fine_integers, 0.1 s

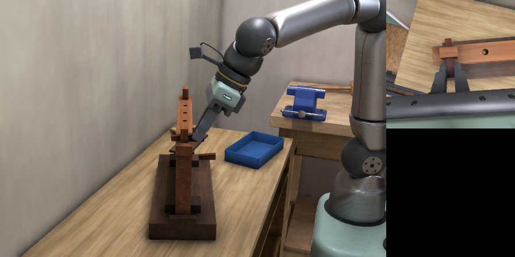R 390 348 239, 44 15 -89, 33 -94 0, 11. Base. Camera 135 1178 568, 29 -89 -34, -95 -31 2
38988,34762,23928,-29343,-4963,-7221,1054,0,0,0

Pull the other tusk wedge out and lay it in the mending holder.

38597,34557,23912,-29185,-4929,-7604,0,-2,3,0
